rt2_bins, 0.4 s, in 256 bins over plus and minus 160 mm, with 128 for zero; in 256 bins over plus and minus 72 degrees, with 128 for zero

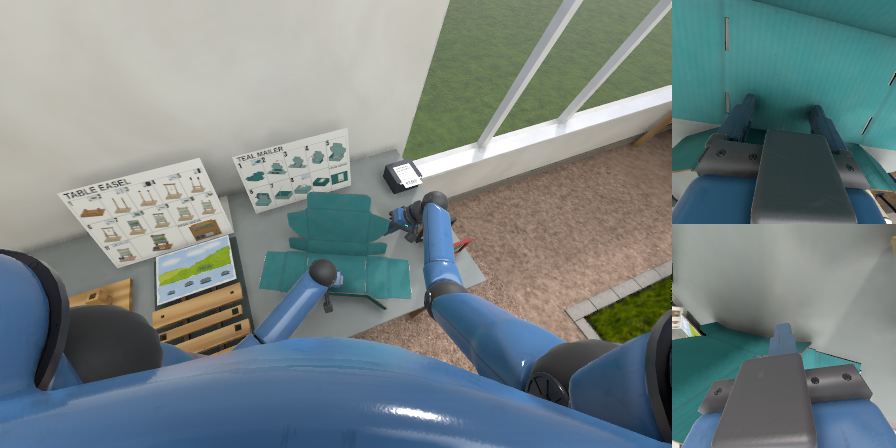R 557 -143 66, 0 54 -84, 0 -84 -54, 0. L 370 55 17, 21 0 -98, 1 -100 0, 80. Base. Camera 96 5 887, 50 3 -86, 7 -100 0

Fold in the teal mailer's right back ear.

0 94 133 102 129 126 128 255 128 128 128 128 128 128 38 128 128 128
